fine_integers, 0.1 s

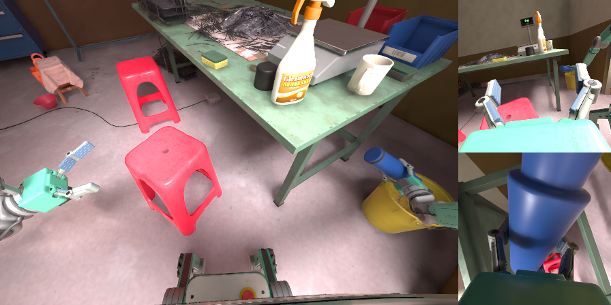R 511 -743 385, 98 -9 -15, -9 48 -87, 71. L 359 289 701, 47 -85 22, -88 -48 4, 116. Base. Head -3 51. Camera 117 -5 1016, 63 -3 -78, -5 -100 0
51065,-74282,38468,-8620,15806,-8566,7143,35908,28890,70082,13694,-7753,16762,11600,0,0,0,-500,8863

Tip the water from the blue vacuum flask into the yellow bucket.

51482,-75351,39380,-7689,16188,-7759,6190,35900,28899,70081,13690,-7751,16763,11600,0,6,1,-500,8863
